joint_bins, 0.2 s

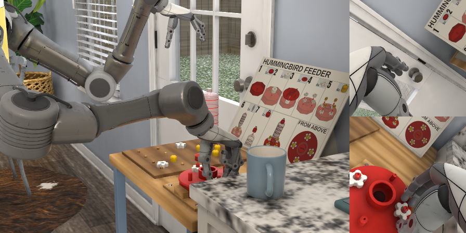R joints 24 68 -32 110 54 -54 25, 629 -407 59, 0 0 -100, 96 29 0, 33, tips 14 25 134, 25 74 135, 7 73 136, -11 46 60. L joints 54 1 -1 105 -16 -111 -2, 698 212 312, 18 27 -95, -98 3 -18, 104, tips 9 10 133, 25 -112 135, 6 -113 135, -11 -113 131. Torso joints 724. Base. Camera 273 -1521 508, 21 95 -25, 98 -22 -1

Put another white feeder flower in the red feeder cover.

129 130 129 130 130 126 129 122 128 125 128 128 132 128 128 133 128 129 126 132 128 128 128 128 128 128 128 255 128 128 128 128 128 128 128 128 128 128 128 128 128 128 128 128
